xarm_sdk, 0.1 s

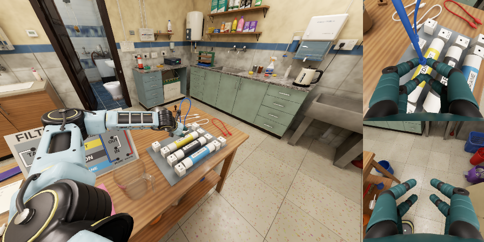R 538 -379 312, 67 -1 -74, -1 -100 0, 26, tips 18 -21 131, 19 21 131, -19 21 131, -19 -20 131. L 549 384 124, 63 14 -76, 21 -98 -1, 8, tips 19 11 129, 19 -13 130, -19 -3 130, -19 6 130. Base. Head 37 34. Camera 123 53 571, 66 50 -57, 60 -80 0
right.set_servo_cartesian([538.0, -378.9, 311.8, 179.7, -41.9, -0.2])
right.set_gripper_position(195)
right.move_thumb(18.3, -21.0, 130.6)
right.move_index(18.6, 20.9, 130.8)
right.move_middle(-18.6, 20.7, 131.2)
right.move_ring(-18.6, -20.4, 131.1)
left.set_servo_cartesian([549.4, 383.8, 124.4, -179.6, -40.2, 11.8])
left.set_gripper_position(60)
left.move_thumb(18.9, 10.9, 129.4)
left.move_index(18.6, -13.2, 130.0)
left.move_middle(-18.6, -3.4, 130.2)
left.move_ring(-18.6, 5.9, 129.9)
base.move(0.0, 0.0, 0.0)
head.move(36.9, 34.4)

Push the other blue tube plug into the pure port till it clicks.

right.set_servo_cartesian([538.1, -379.0, 311.7, 179.6, -41.9, -0.2])
right.move_index(18.6, 20.6, 130.8)
right.move_middle(-18.6, 20.3, 131.1)
right.move_ring(-18.6, -21.0, 131.2)
left.set_servo_cartesian([548.5, 321.9, 120.8, -179.9, -40.7, 18.0])
left.set_gripper_position(0)
left.move_thumb(18.8, -12.8, 115.7)
left.move_index(18.6, 22.6, 105.0)
left.move_middle(-18.6, 31.4, 101.3)
left.move_ring(-18.6, -28.8, 102.1)
base.move(-0.1, 0.1, 0.0)
head.move(36.8, 34.5)
